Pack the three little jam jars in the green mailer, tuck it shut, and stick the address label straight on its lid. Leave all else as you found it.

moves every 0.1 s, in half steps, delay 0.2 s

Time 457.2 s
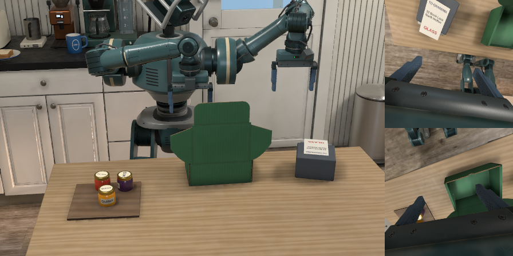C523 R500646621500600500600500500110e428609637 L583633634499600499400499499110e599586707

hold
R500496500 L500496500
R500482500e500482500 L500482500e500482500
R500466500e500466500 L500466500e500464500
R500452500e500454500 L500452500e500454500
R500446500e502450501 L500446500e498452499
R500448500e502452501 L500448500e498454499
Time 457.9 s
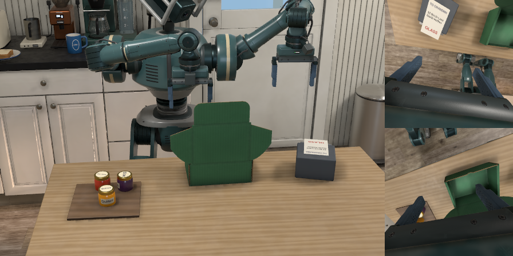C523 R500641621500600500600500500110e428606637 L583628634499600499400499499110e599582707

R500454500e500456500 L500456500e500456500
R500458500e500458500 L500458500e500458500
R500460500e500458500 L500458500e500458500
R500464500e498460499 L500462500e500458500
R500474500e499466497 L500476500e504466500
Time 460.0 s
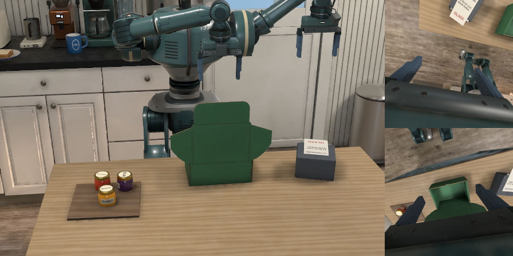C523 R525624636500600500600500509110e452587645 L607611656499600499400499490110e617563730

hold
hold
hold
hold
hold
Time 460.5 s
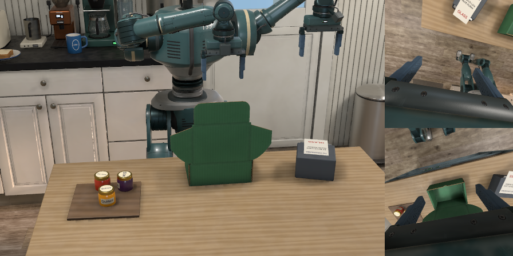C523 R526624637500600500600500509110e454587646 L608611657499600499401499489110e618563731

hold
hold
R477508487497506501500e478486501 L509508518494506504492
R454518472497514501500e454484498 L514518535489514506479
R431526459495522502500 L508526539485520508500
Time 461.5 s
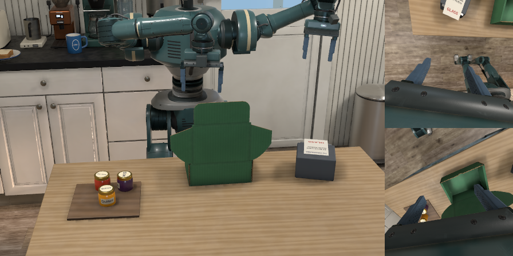C523 R506631625497600495599502487100e437587645 L608618665488598485401490512071e628583743

R411532445492528503500 L479522479487524509500
R410530447492528503494 L478524472487524509481
R410532447494528504500 L479528466487526509500
R411532445494528504494 L478532461484526510489
R411534445491528505500e456510515 L476536456482528509500
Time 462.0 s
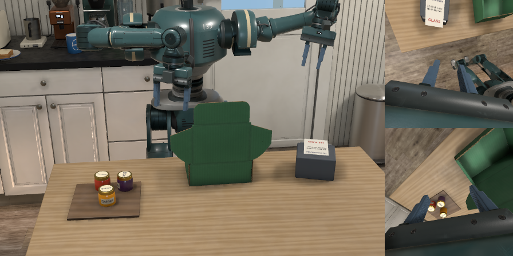C523 R482640611493599490593503462086e419592647 L601624660476594477408485536034e631595742

R411534445491530505496 L472538456482530509500
R411534445492530503500 L466542455481530511500
R413538446494528504500 L462540458482530509500
R414540449494528504500 L456536462482532509500
R415542449492530503500 L453530465485532508500
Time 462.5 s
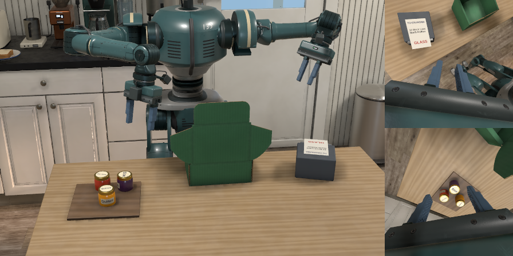C523 R461648598487598487581503441076e408596650 L595633650462588472420485559028e633607735

R417548450491530505500 L454524461486532507500
R425554454491528505500 L453516454487532505500
R449558467495518502500 L453508440489534504500
R473556483497510501500 L455502437490532502500
R490536493 L471498458494522499500
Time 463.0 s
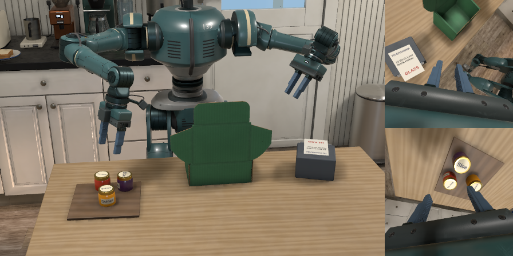C523 R437662584480597485560500420076e403603652 L581640637447581474445490583028e631626719

hold
hold
hold
hold
hold
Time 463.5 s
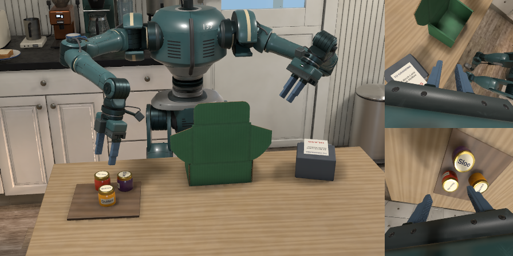C523 R435668582479597485558500419076e403606651 L576640630444580479457493590028e625633705

R498526495 L500500500
R493550490500500500497
R492562489
R492556489500500500495
R491552491
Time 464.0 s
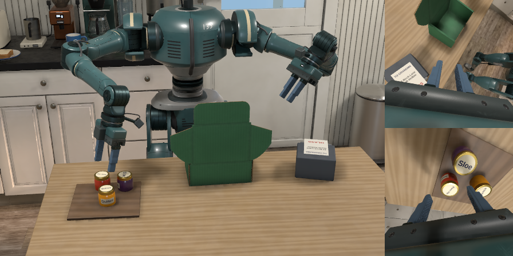C523 R434675581479597485558500419073e404609651 L576640630444580479457493590028e625633705

R490548493
R493532497
R496512498
hold
R500500500500500500466
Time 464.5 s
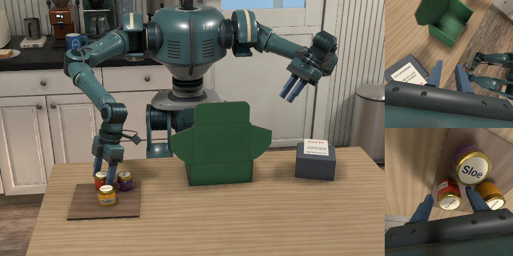C523 R432686579479597485558500419071e406615650 L576640630444580479457493590028e625633705

R500500500
hold
hold
hold
hold
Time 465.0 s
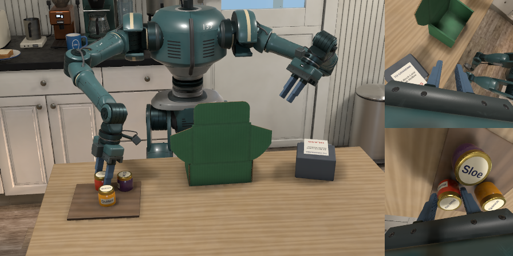C523 R432686579479597485558500419048e406615650 L576640630444580479457493590028e625633705

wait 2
R500472500500498500500 L478494467498514499500
R505442504500494500500 L455486437495528496500
R520420518498488499500 L439478423494536493500
R540418537500482500500 L438476429494536493500
R568430543500480500500e496458503 L448478442495532496500e448466418
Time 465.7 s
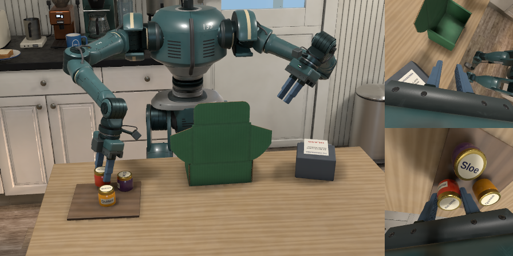C523 R432682579479597485559500419047e405612650 L573639626443580482463494593028e620634695

R592450543500478500500 L458484454496524498500e464464445
R605470540502478501500 L479492475496512500500
R608476537502478501500 L493498490
R609480536501476498500
R609484536501476498500
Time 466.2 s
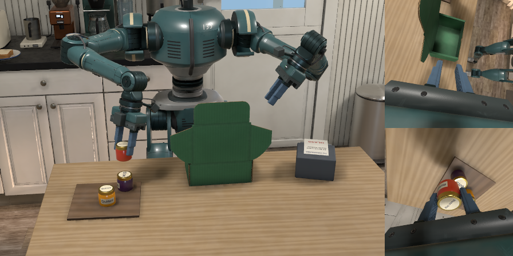C523 R451665589482596481573500432047e406603650 L559634610443582494490500599028e608627676

R609488536501476498500
R612490535500476500500
R613494533500474500500
R611498532500474500500
R611500532500474500500
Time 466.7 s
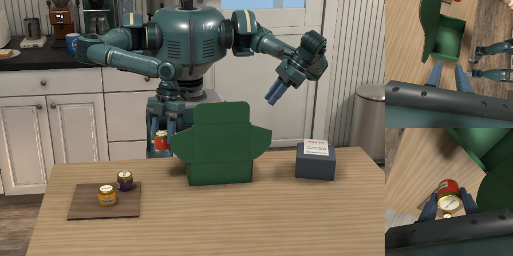C523 R480661599487597478586500450047e421601645 L559634610443582494490500599028e608627676

R609500531498474499500
R614502531499472497500
R609504531501474498500
R586512525500478500500
R560520517500484500500
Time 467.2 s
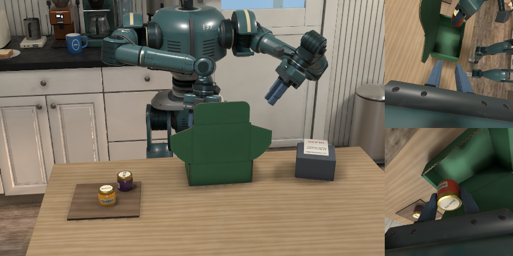C523 R510661607492597475596500472047e442602642 L559634610443582494490500599028e608627676

R528514506
hold
R500500500498498499500
hold
R500500500500500500500
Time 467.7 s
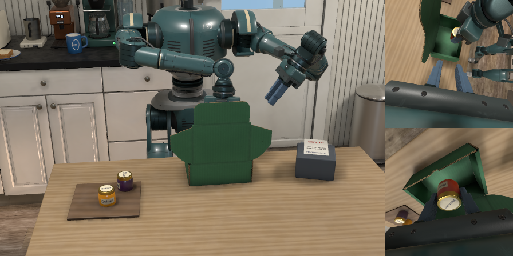C523 R524664610495597475599500483047e453604642 L559634610443582494490500599028e608627676

R498498499
R498504499
R498534495
R501568489500502500500
R502586492
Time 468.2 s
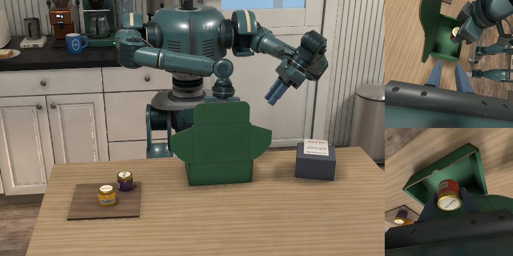C523 R523664610496597474599500484047e453604642 L559634610443582494490500599028e608627676

R499582497
R499566502
R499550502500500500511
R502526501
hold
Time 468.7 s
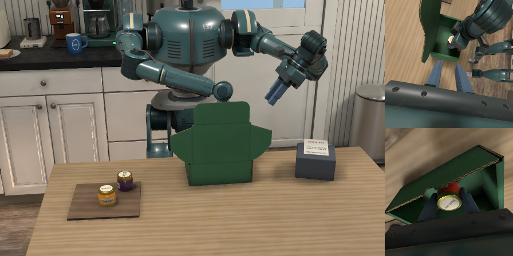C523 R523684609495597474599500483047e455615643 L559634610443582494490500599028e608627676

R500500500
hold
hold
hold
R500470500
R495442497
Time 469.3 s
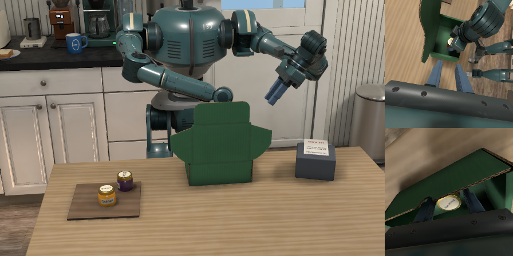C523 R523687609495597474599500483058e456617643 L559634610443582494490500599028e608627676

R476424491498506499500
R451424486497510501500
R422440479496514503500
R399462475496514503500
R387480472496516503500
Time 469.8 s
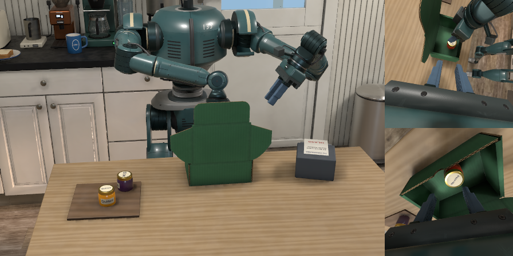C523 R516671607494596473598500479058e450609642 L559634610443582494490500599028e608627676

R386484469495516502505
R387486467495516502500
R389486463496516505506e426480516
R392488458496518505500
R395486451495518502505
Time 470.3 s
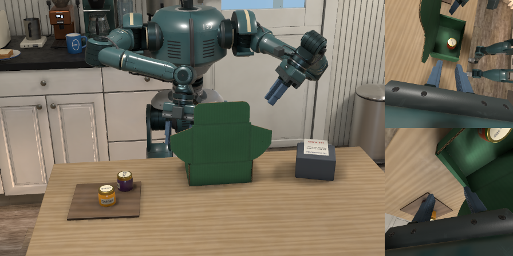C523 R490666600489595470594500466063e426603643 L559634610443582494490500599028e608627676

R400488440495518502500
R405490429494520504504
R414494420494520504500
R418500415494520504500
R422510417494518504500
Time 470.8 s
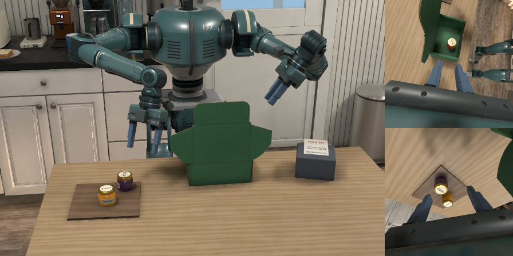C523 R460663584481593468586501449076e413601647 L559633610443582494489500599028e608627676

R427524420494518504500
R448540440494514504500
R469550461496508503500
R488534483
hold
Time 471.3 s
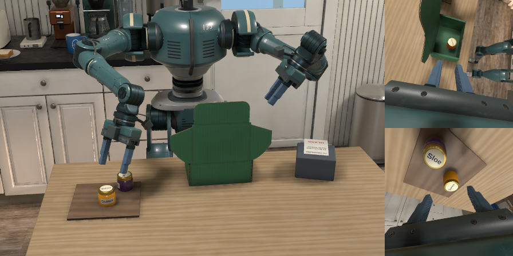C523 R442668565473591468577500436076e416606646 L559634610443582494489500599028e608627676

hold
R502502501
R501506498
R496528485
R490552473500500500494
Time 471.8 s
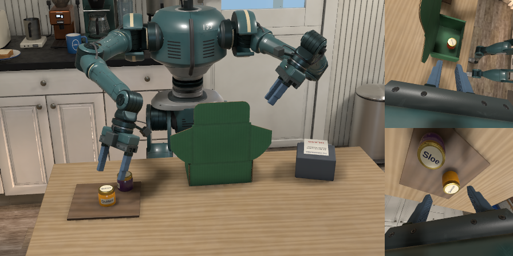C523 R441672564473591468577500436076e418609645 L559634610443582494490500599028e608627676

R488566470
R485560475
R491536487
R495512496
R500500500
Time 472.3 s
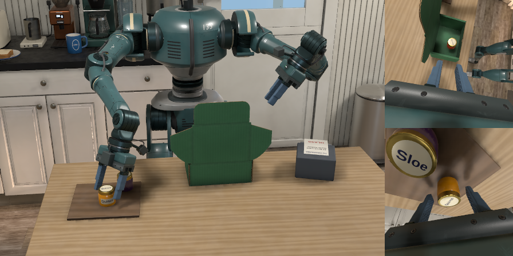C523 R438685558473591468577500436070e425617643 L559634610443582494489500599028e608627676

R500500500500500500466
R500500500
hold
hold
hold
hold
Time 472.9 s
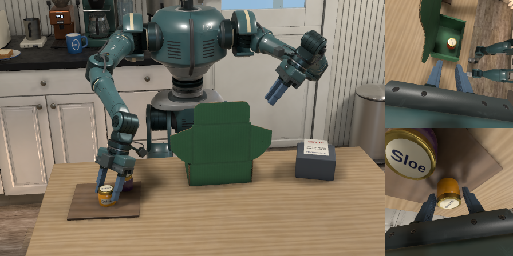C523 R438685558473591468577500436053e426618643 L559634610443582494490500599028e608627676

hold
hold
R502472501500498500500
R507446508500494500500
R523426531498486499500
R539426558500478500500
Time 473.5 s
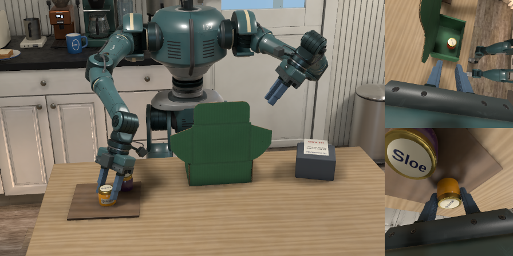C523 R438684558473591468577500437047e425617643 L559634610443582494490500599028e608627676

R552428573500476500500
R560436575500476500500
R568448572503476499500
R577458571503476499500
R585470568500476500500
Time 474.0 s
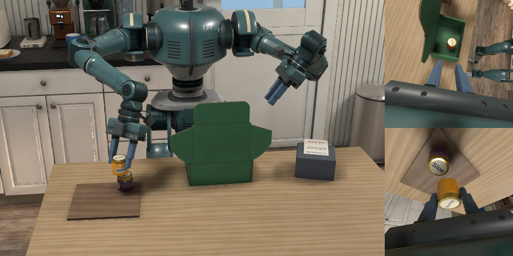C523 R449665572479590462587500452047e411604648 L559634610443582494490500599028e608627676

R595482566500476500500
R600492560500476500500e537484487
R601500554501478498500
R602506550501478498500
R604508547502480501500
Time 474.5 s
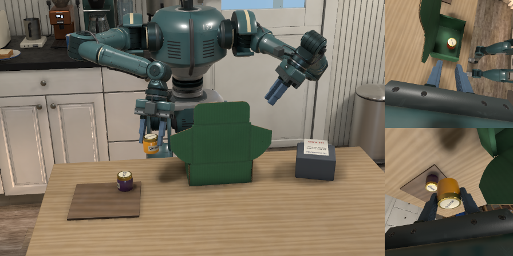C523 R472659589488590459596500472047e413599647 L559633610443582494490500599028e608627676

R608508542500480500500
R609510536500480500500
R609510522501480498500
R612508511501480498500
R611506490500480500500
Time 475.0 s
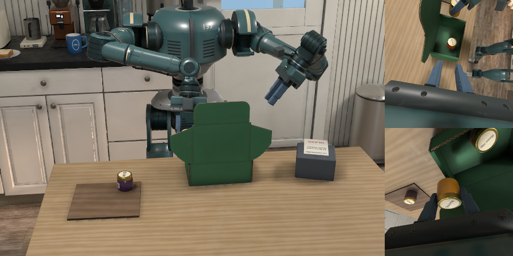C523 R500661600495591458600500490047e431599643 L559634610443582494490500599028e608627676

R607508475498482499500
R582516470498486499500
R557522478498490499500
R526516488498494499500
R507504494
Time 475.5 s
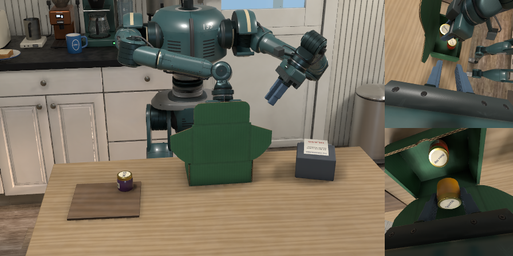C523 R527664598503591458600500506047e455604642 L559634610443582494489500599028e608627676

hold
hold
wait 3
R498500499
hold
hold
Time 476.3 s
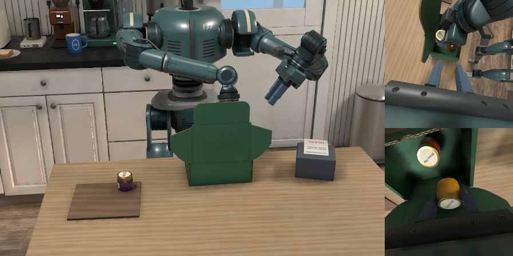C523 R531666596504590458600500509047e458606643 L559634610443582494490500599028e608627676

hold
R500532500
R500564500
R501582503
R501576503
R501562503
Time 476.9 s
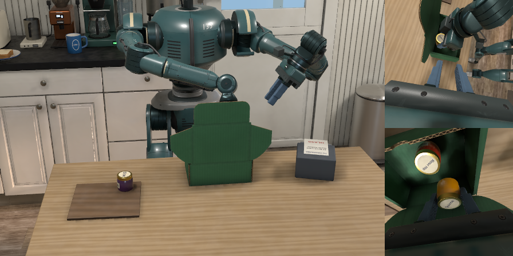C523 R531674596504591458600500509047e459609643 L559634610443582494490500599028e608627676

R500544500500500500511
R500522500
hold
hold
hold
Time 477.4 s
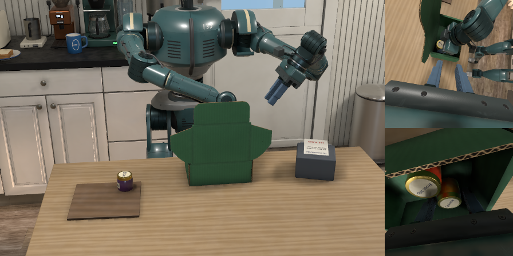C523 R531687596504590458600500509058e461617644 L559634610443582494490500599028e608627676

R500500500
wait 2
R500472500
R496442500500502500500
R474422499503510499500
R449422500505520498500
R418438497507526499500
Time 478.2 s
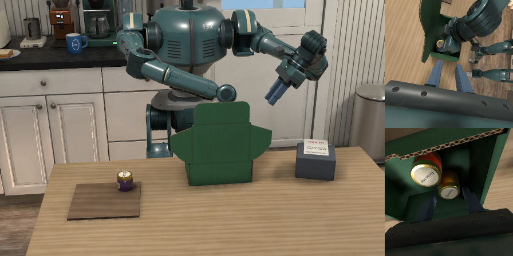C523 R530681596504590457600500508058e459613643 L559634610443582494490500599028e608627676

R397458498507528499503
R383472500507530499500
R383478500507530499504
R384482499507530499500
R381482495507530499506
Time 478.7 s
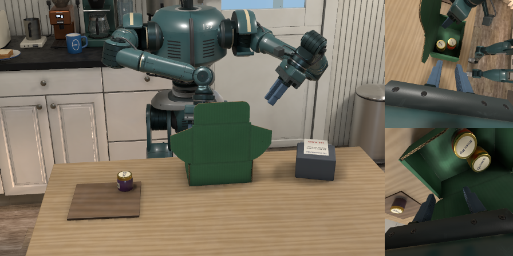C523 R505666596495593463599498484065e440604641 L559634610443582494490500599028e608627676

R381484491507530499500
R385486486507530499505
R387492478507532499500
R387498467507532499500
R394510453507530499500
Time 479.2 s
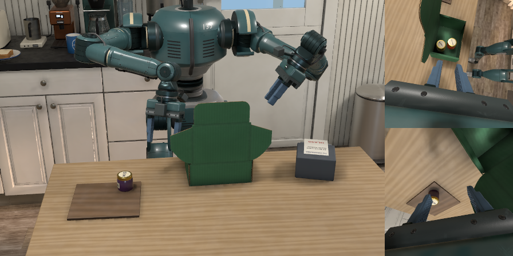C523 R478662595489595470592498460076e418601646 L559634610443582494490500599028e608627676

R407526448507528499500
R438544458504522500500
R468552474502512501500
R490538489
R499512497500502500500
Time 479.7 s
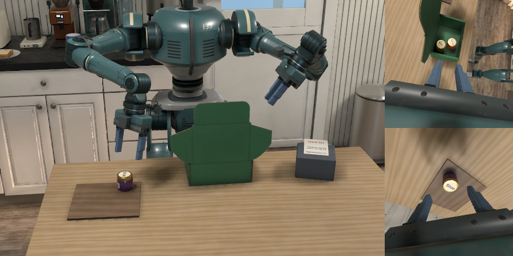C523 R452666584484597480578500438076e409605649 L559634610443582494489500599028e608627676

hold
hold
hold
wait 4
R498530490
R494560480500500500494
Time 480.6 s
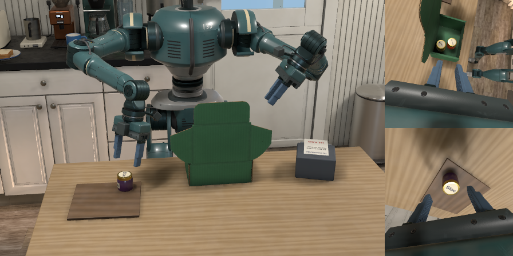C523 R451671583483597480577500436076e410607648 L559634610443582494490500599028e608627676

R492574479
R492564485
R493540492
hold
hold
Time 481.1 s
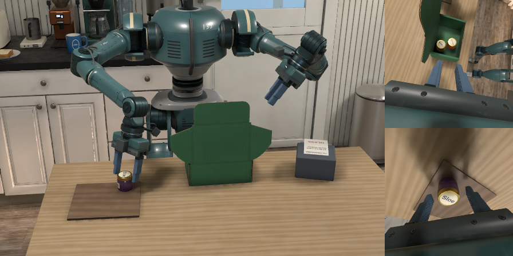C523 R450684579483597481576500436070e413614647 L559634610443582494490500599028e608627676

R502500501500500500466
hold
hold
hold
hold
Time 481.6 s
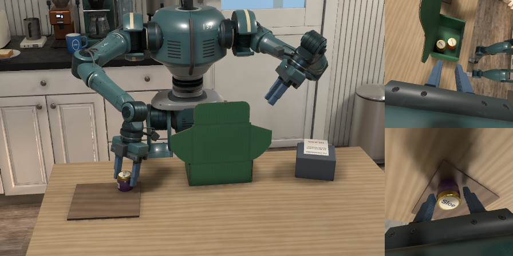C523 R449686578483597480576500436055e414615647 L559634610443582494490500599028e608627676

hold
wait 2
R502474501
R505448504
R524428520e490456502 Le500500500
R543426540
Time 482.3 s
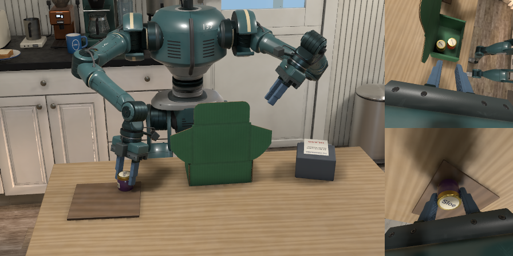C523 R449684579483597481577500436047e413614647 L559634610443582494490500599028e608627676

R561432549
R571444551
R584460552
R590472549
R595484542
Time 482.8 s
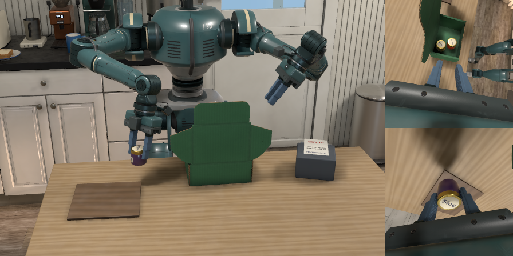C523 R462667588483597480577500436047e414604647 L559634610443582494490500599028e608627676

R598490537
R601496530
R604500524
R606502519
R601504514
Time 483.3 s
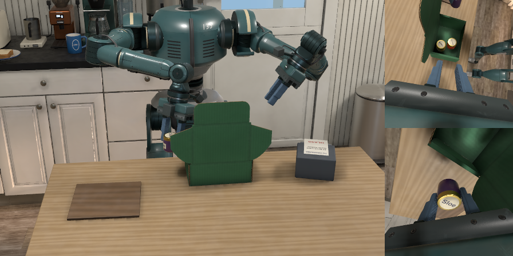C523 R484663598483597481577501436047e429602643 L559634610443582494490500599028e608627676

R580512509498498499500
R553520505
R524516500
R509506500
hold
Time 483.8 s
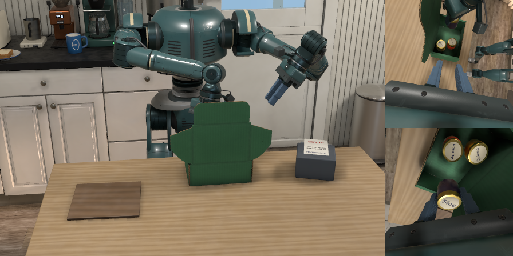C523 R508664602483597480577501436047e450604642 L559634610443582494490500599028e608627676

hold
R500532500
R501566498
R502582501
R502576501
